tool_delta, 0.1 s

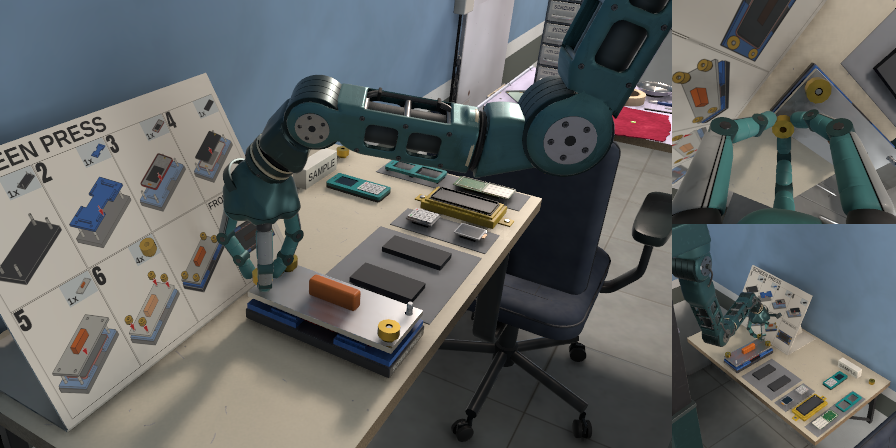R -81 483 724, -1 100 0, 94 1 -35, 21, tips 0 -19 152, 15 9 151, -17 10 152. Base. Camera 1392, 1 49 87, 100 -3 0

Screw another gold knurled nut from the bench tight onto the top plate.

R500500503500500500485t500509496i488493494m512493494
